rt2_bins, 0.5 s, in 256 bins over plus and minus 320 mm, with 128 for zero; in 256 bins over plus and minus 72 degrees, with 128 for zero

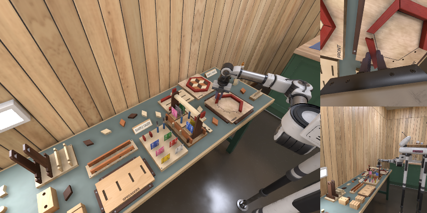R 689 -191 66, 0 0 -100, -87 -49 0, 17. Base. Camera 258 570 809, 58 -37 -72, -57 -82 -4

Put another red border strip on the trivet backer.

0 130 125 125 128 128 128 232 128 128 128
